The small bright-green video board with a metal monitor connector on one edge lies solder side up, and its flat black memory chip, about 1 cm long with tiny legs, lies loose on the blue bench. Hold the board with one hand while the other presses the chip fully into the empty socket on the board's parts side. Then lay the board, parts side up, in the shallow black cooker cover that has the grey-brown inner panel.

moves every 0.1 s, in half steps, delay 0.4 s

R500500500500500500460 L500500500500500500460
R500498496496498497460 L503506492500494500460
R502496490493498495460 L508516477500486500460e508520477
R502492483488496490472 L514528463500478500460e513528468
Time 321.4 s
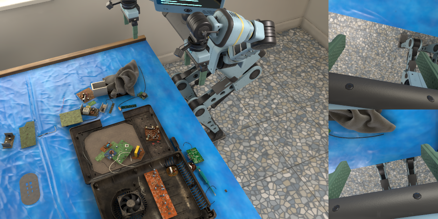C548 R457737580500600500461500592110e456718649 L525722488500600501460499592110e590696517

R503490476485494488500 L518538452500470500460
R504488473482494487500 L519540447498466501465
R506486472481494485500 L519540447498466501500
R505484470480492483500 L520542444498466501500
R502486470478492484500 L520542444498464501500
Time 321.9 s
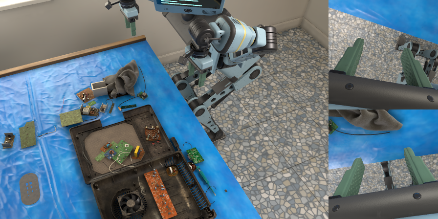C548 R458736578505600493459509591062e455719649 L527726482500600501449499586051e592699513

R503486471479492486500 L519540447498464501500
R504484473479492486500 L521540446497466499500
R506484472480494483500 L520542444500466500500
R503484471480494483500 L519542445500466500500
R503484471478492484500 L519542445498466501500e496510488
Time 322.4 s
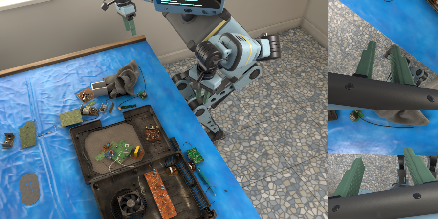C548 R459732570520595475455531584062e454722647 L533738467499600500423500564024e595704508

R504482473478492484500 L521540446497464499500
R504482473481494485500 L521540446497464499500
R505484470481494485500 L519542445498466501500
R506484472478492484500 L520542444498466501500
R502482474478492484500 L519540447498466501500
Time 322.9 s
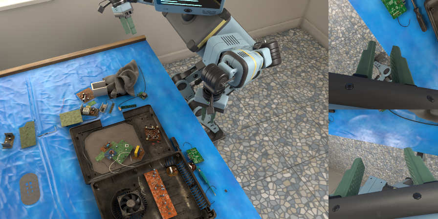C548 R460728562536584459456554572062e452726646 L538750452500600499407500535024e595709504

R502480474478492484500 L519540447498466501500
R504482473481494485500 L519542445498466501500
R504482473481494485500 L519542445498464501500
R504482473478492484500 L519540445497464499500
R502482474478492484500 L519546442497466499500
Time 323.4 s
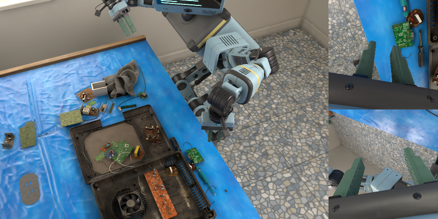C548 R461723554550569447461572557062e452731643 L544761437500600498400500502024e592714499

R502480474480492483500 L519552438498468501500
R503482476481494485500 L520558435498474501500
R504484478482494487500 L518560436498482501500
R501486484485496490500 L516556444500490500500
R501490486489496492500 L511546456500496500500
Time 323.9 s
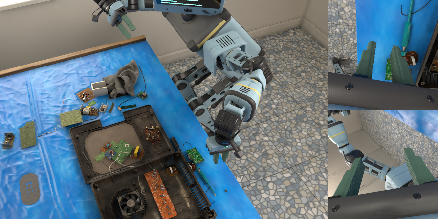C548 R462718547563549440469587538062e452736638 L550774422501600497405500469024e586721493

R500492491493498495500 L507530474
L503514489
R501500502499500498500
hold
R500500500
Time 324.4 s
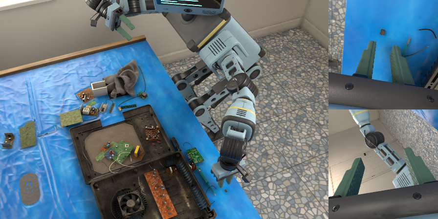C548 R462714542570534437477594524062e454738633 L555788407501600498410500457024e573735484

L500502500500500500494
L501504502
L500508504500502500500
L503508505
L503508505500502500500
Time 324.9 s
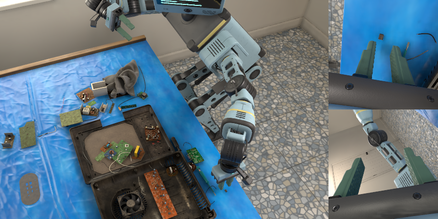C548 R462714542571532437478595523062e454739633 L555789407501600497410500457023e572737484

L502508504500502500500
L502508504499502498500
L502508504
L501508502
L500508500
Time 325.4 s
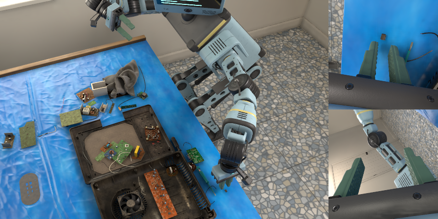C548 R462714542571532437478595524062e454739633 L555791408501600497409500459018e575736484

L500508500
L500508500
L500508500
L500508500
L500506500
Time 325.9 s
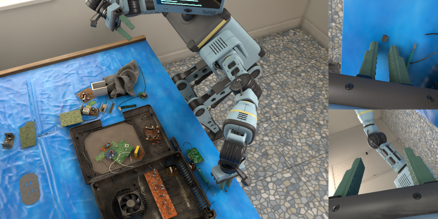C548 R462714542571532437478595524062e454739633 L556793408502600497409500459018e577736484

L500506500
L500506500
L502506499
L500506500
L500510500
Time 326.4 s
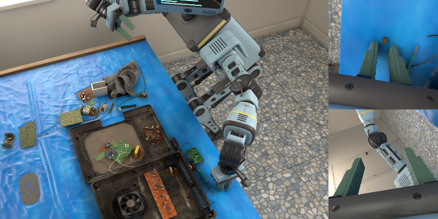C548 R462714542571532437478595524062e454739633 L556795409502600497409500459018e577737484

L500500500
hold
hold
hold
hold
hold
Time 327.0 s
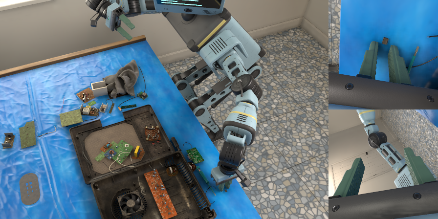C548 R462714542571532437478595523062e454739633 L556796409502600497409501459018e577737484

L503500496499500503496
L503500494
L502500495500500500496
hold
L500500500500500500497
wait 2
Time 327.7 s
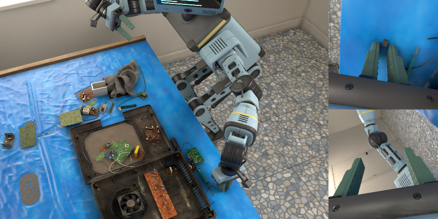C548 R462714542571532437478595524062e454739633 L556796408501600497409499459010e578737484

hold
R502498499499500498500 L498476501500500500497
R503496496 L496448505501500502500
R501496497498502496500 L488426520502504508500
R503494496495502496500 L481420537502508512500
R503494496495500496500 L471430552504512516500
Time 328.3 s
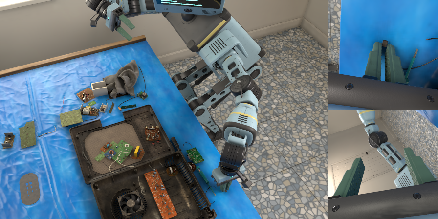C548 R462714542571532437478595524062e454739633 L556796408501600497409500459008e577738484

R504494495497500495500 L462444561506514520500
R505494493497502495500 L457454568508514523500e560480523
R503492494495502494500 L451452575507516526500e558486524
R503490494495502494500 L449448579508518528500e551494520
R504492491495502494500 L449450579508518528500e547502516
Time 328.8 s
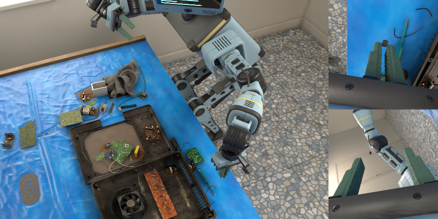C548 R463712541571528436481596521062e454740633 L551778415492600498407492465007e583729488

R506490490494502492500 L449450579508518528500e541506513
R505490493494502492500 L449450579508518528500e532510510
R505490493494502492500 L447450580509518529500e526512507
R505488493494502492500 L447448580509518529500
R507488492494502492500 L449446579508518528500
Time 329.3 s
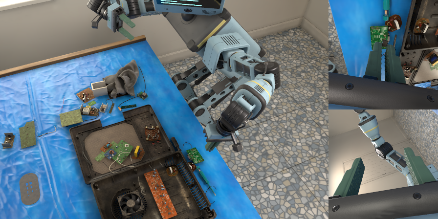C548 R464710539572522433487598517062e454742632 L537764435469595507407471479007e599726493

R504490491494502492500 L448446577508518528500
R504492491494502492500 L446448578508518528500
R504490491494502492500 L447448580508518528500
R505490493495502494500 L448446582508518528500e495522487
R505490493495502494500 L450446581508518528500e489524483
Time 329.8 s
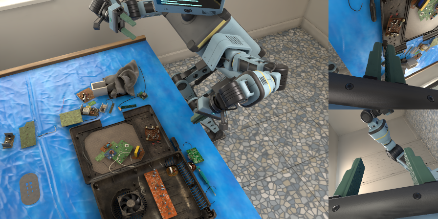C548 R466707537572512431494599511062e453745632 L523749457447583520415448491007e606730495

R504490491494502492500 L449446579508518528500
R504490491495502491500 L449444579508520528500
R505490493494502492500 L450444581508520528500e478504489
R505490493494502492500 L450446581506518529500e476504488
R503492492495502494500 L451446578506518529500e475498491
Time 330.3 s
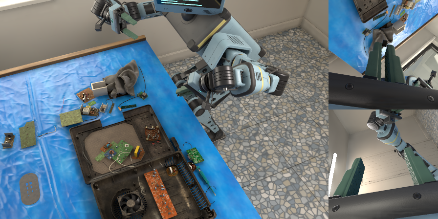C548 R467704534571503429501600506062e453747631 L509734479433565535430428500007e605734493

R503492494495502494500 L452444580508518528500e470492491
R504492495 L450446581508518528500e465492489
R503492496497500495500 L450446581508518528500e459490490
R502494495497500495500 L454448576508518528500e457492491
R501498497498502496500 L459452572507518526500e454496490
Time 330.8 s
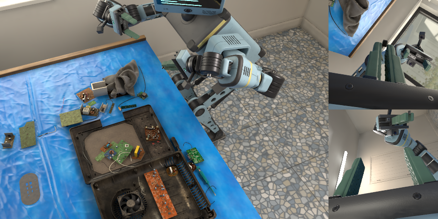C548 R468702532569494428508600500062e454750630 L495719501426544551452412506007e599734490

R503496496496502497500 L463458562505516522500e451498489
R501496497 L471466552505512518500e458506488
R501498497499500498500 L481476533505508513500e468510490
R502500499 L491490514
hold
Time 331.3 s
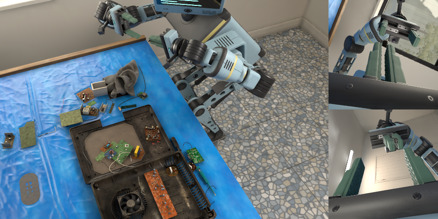C548 R469700531568489428513599497062e454752629 L483704522427522565476403506007e588731488

hold
hold
L500500500
Re497494506
Re493488513
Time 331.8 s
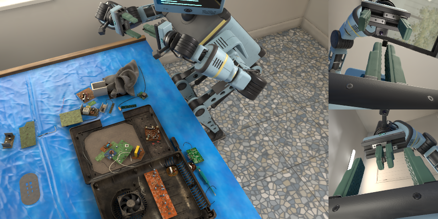C548 R470700530568487428514599496062e454752628 L478698530430513570486401504007e581732486

R500498500500500500460
R505498497500500500460e497488506
R511498492500500500460e499484503
R513496491498500501469
R515496490
R511498490
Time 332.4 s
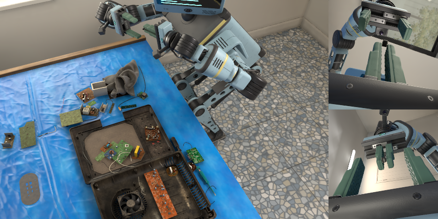C548 R470699531568487428514599496062e453751630 L478698530430513570486401504007e581732486

R507498492
hold
hold
hold
R500500500500500500497
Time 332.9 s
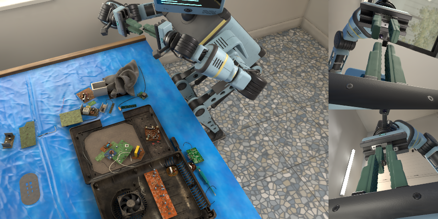C548 R473699528568487428514599495017e454748629 L478698530430513570486401504007e581732486

R500500500500500500496
hold
R500500500500500500497
hold
R500500500500500500497
hold
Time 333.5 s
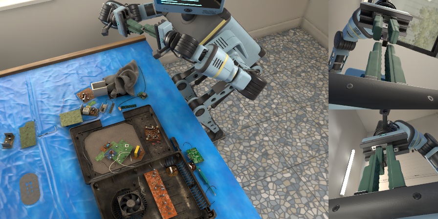C548 R473699528568487428514599495013e455748629 L478698530430513570486401504007e581732486

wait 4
R502500499
R503500496
R503500496
hold
hold
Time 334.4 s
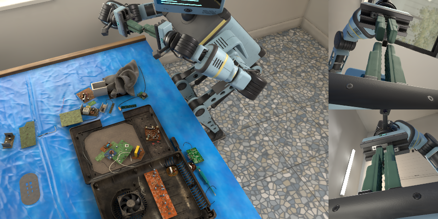C548 R473698528568487428514599495006e455748629 L478698530430513570486401504007e581732486

R502500499501500502497 L501500502500500500540
L501500502500500500540
R502500499 L500500500500500500540
R500500500500500500504 L498500501500500500540
R500500500 L500500500500500500540
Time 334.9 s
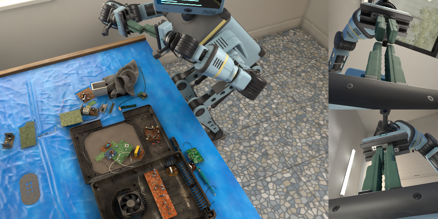C548 R474698527568487428514599495006e455748628 L479698530430513570486401504008e581732486

L500500500500500500533
hold
hold
R498500501 L508500489
R499500503 L525496471e508522494
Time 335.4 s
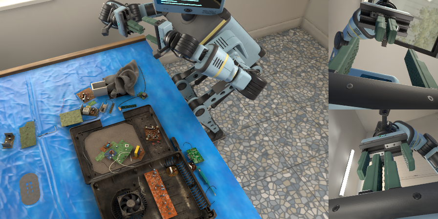C548 R474698527568488428513599495005e455748628 L479698530430513570486401505079e581732486

R499500503 L540508452494502497500e514528493
R498500501 L546532437484504490500e518524495
L544548434475506486500
L540562434471506484500
L537568433468506483500
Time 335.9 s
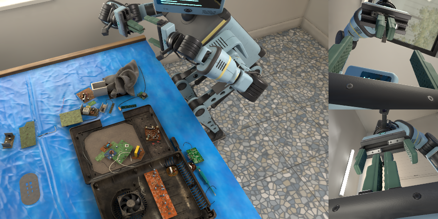C548 R474698527568488428513599495005e455748628 L482698526430514570486401505090e582734486

L537570433467506481500
L536568436467506481500
L535566434468506483500
L537566433470506482500
L537568433469506480500
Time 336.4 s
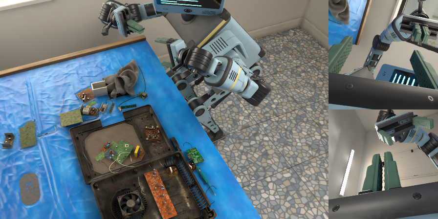C548 R474698527568488428513599495005e455748629 L494714507437540566473409530090e586739485

L537568433467506481500
L538564430468506483500
L538564430468506483500
L538564430468506483500
L536564431467504481500
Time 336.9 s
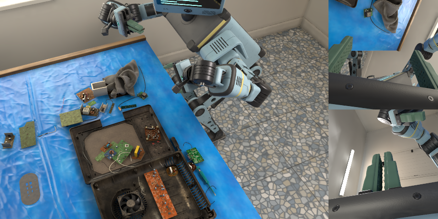C548 R474698527568488428513599495005e455748629 L504733489450568553461427557090e587740484

L538564430467504481500
L538564430468506483500
L538562430468506483500
L537562429470506482500
L537560429470506482500
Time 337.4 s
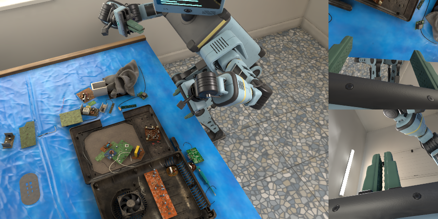C548 R474698527568488428513599495005e455748629 L515751470466589532455455577090e589743484

L535566434471506484500
L531576443474504484500
L522574459481502490500
L510562481491502496500
L502542495
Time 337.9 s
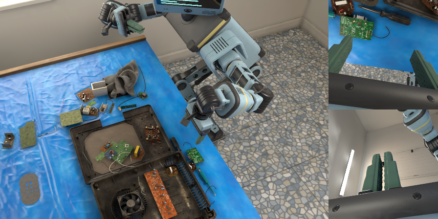C548 R473698527568488428513599495005e455748629 L525768451483598506455487588090e591748484

L500518500
hold
hold
hold
L504522500500498500500
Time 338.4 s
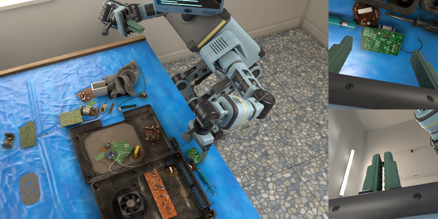C548 R474698527568488428513599495005e455748629 L529784444490599495456500590090e595757484

L506542499
L504546498500498500500
L499534498
L498518501
L500506500
hold
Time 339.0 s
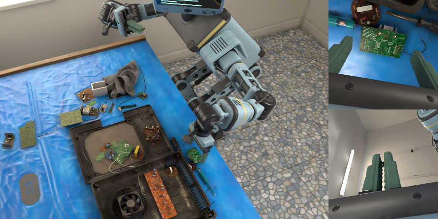C548 R474698527568488428513599495005e455748629 L530789444490599495455500590090e597760484

hold
L500500500500500500460
L500500500500498500460
L502500499500498500460
L502500499500500500460
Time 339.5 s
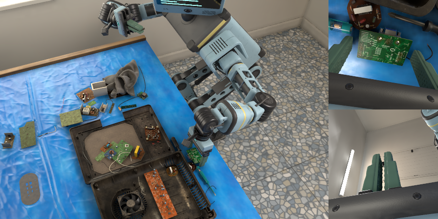C548 R474698527568488428513599495005e455748629 L530794443490599495455500589090e598762484

L500500500500500500490
L500500500500500500490
L500500500500500500490
hold
hold
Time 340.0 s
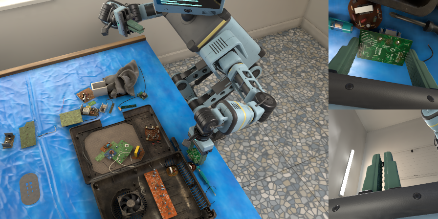C548 R474698527568488428513599495005e455748629 L530794443490599495454500589072e598762484

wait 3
R502502499504500495500 L499476503
R502502499507498492500 L498448505501500502500
R503502501510496488500 L492426515505502506500
R504504500511496487500 L485416528510502511500
R506504499513496486500 L478418543516504517500
R506504499514494484500 L472424558518504522500
R506504499516494483500 L468428564522504525500
R506506499516494483500 L466432565522506525500
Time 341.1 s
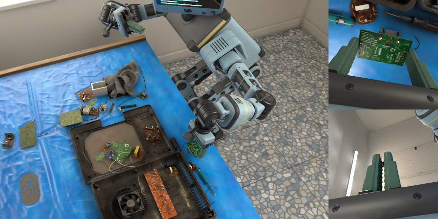C548 R474699527569487429520598502005e455748629 L529782446486599498455496589072e596758484

R506504499515494485500 L466434565523506526500
R506504499515494485500 L467432567523504526500
R506504499514494484500 L469432566525504525500
R506506499516494483500 L466430565525506525500
R506504499516494483500 L468430564523506526500
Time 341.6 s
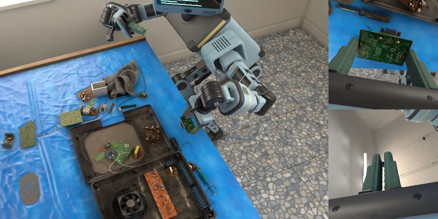C548 R476700527570486430534592516005e455749628 L521761462466592517462470588072e595752484

R506502499514494484500 L468430564523504526500
R508504498515496485500 L469430566523504526500
R505506497517496484500 L468430564523506526500
R504504500516494483500 L470430563523506526500e492496497
R506504499514494484500 L470428563523504526500
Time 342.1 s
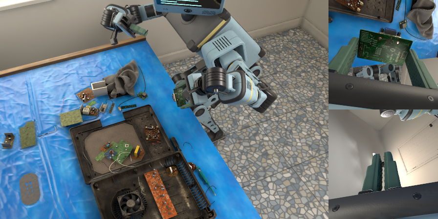C548 R478701527572485432547582531005e455750628 L512742480446575537477444580072e594749485

R508506498514494484500 L470428563525504525500
R506506499516494483500 L473426564523506526500
R504504500516494483500 L472428562523506526500
R504504500515494485500 L468430564523504526500
R506504499513496486500 L459446564518504522500
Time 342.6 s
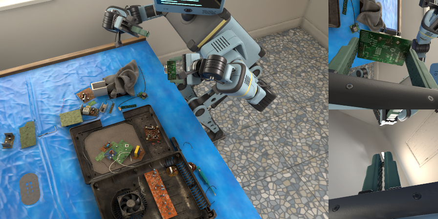C548 R479703526573483434557569545005e455750628 L503722497432550553496425566072e593746484

R506502499511496487500 L451464566515504515500
R502502499508496489500 L454486554509502509500
R502502499505498493500 L464502535
L482506516
R500500500502500499500 L494502505
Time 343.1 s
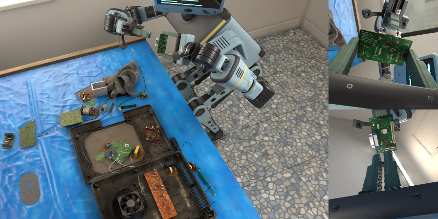C548 R481704526573481435564552557005e455752628 L494704515427523564517415550072e591742485

R500500500
hold
hold
Re497488506
hold
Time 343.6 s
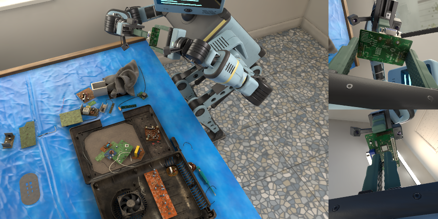C548 R481704526573480435565547559005e455752628 L487703522427519565520414548072e588739485

Re496484509
R503500501
R507498501e497486506
R512496496498500501500
R512496493
R511496492
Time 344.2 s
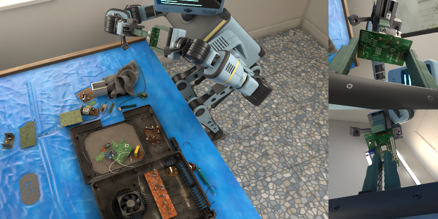C548 R481704526573480435565547559005e454750629 L487703522426520565519414548072e588739485

R508498494
R507498496
hold
R500500500
hold
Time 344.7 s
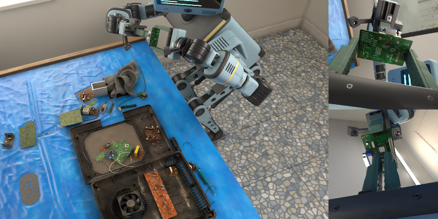C548 R484703525573480435565548559005e455748629 L487703522427520565519414548072e588739485

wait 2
Re497484508
Re498476513
R500500500e499476514
Re499480512
hold
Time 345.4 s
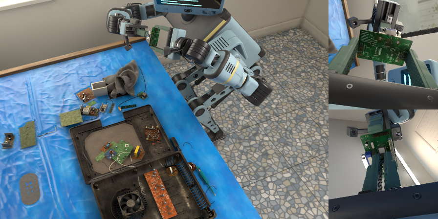C548 R485703524573480435565548559005e455748629 L487703522427520565519414548072e588739485

R499498498500502500500
R500500496
R503500496
R506500495
R508498494
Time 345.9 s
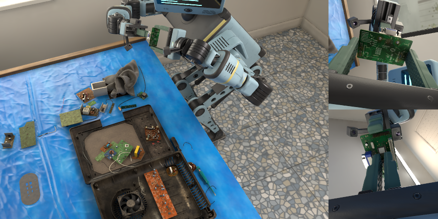C548 R485703524573480435565548559005e455742631 L487703522427520565519414548072e588739485

R510498493
R511498492
R511498492 L497502504500500500500
R512498489
hold
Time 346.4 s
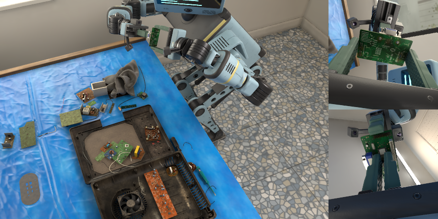C548 R485703523573480435566548558005e455742630 L487703522426519565519414548072e588739485

hold
R511500494
hold
hold
R505502497
